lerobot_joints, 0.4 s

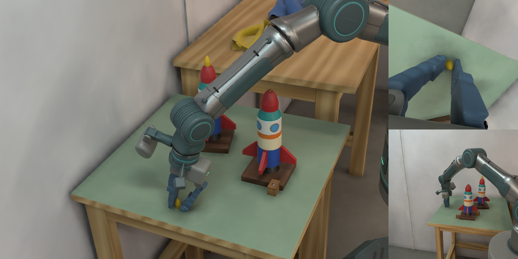R joints -42 58 66 -14 46 141, 612 473 12, 26 0 -97, 97 0 26, 17. Torso joints 80. Base. Camera 151 1320 823, 36 -77 -54, -92 -38 -7
{"j1.pos": -42.4, "j2.pos": 57.9, "j3.pos": 65.6, "j4.pos": -14.0, "j5.pos": 46.1, "j6.pos": 141.0, "grip.pos": 19, "t1.pos": 80.1, "forward.pos": 0.0, "left.pos": 0.0, "turn_left.pos": 0.0}

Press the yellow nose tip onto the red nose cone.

{"j1.pos": -42.5, "j2.pos": 58.1, "j3.pos": 65.5, "j4.pos": -14.0, "j5.pos": 46.2, "j6.pos": 141.1, "grip.pos": 11, "t1.pos": 80.0, "forward.pos": 0.1, "left.pos": -0.1, "turn_left.pos": 0.0}
